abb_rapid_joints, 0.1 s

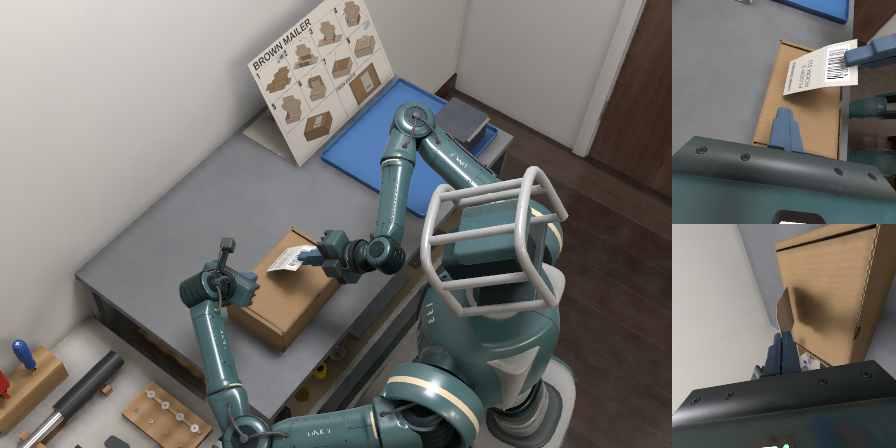R joints 104 21 -99 133 -138 96 25, 432 -25 167, 84 7 -54, -55 7 -83, 0. L joints 78 36 -70 84 -66 73 -53, 518 58 138, -6 -71 -71, -100 10 -1, 0. Torso joints 296. Base. Camera -81 859 1666, 27 -53 -80, -88 -47 2
T_ROB_R: MoveAbsJ [103.8,21.1,-99.1,132.6,-137.6,96.2,24.5], vmax, fine, tool0;
T_ROB_R: g_MoveTo 0.2;
T_ROB_L: MoveAbsJ [78.5,36.2,-69.6,83.7,-66.2,72.9,-52.8], vmax, fine, tool0;
T_ROB_L: g_MoveTo 0.0;
Set_torso [295.6];
Set_base [0.0,0.0,0.0];

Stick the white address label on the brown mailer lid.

T_ROB_R: MoveAbsJ [102.6,21.6,-100.8,131.7,-140.0,94.7,24.4], vmax, fine, tool0;
T_ROB_R: g_MoveTo 0.0;
T_ROB_L: MoveAbsJ [78.7,32.0,-70.5,82.0,-67.5,71.8,-51.9], vmax, fine, tool0;
Set_base [-0.1,-0.1,0.0];
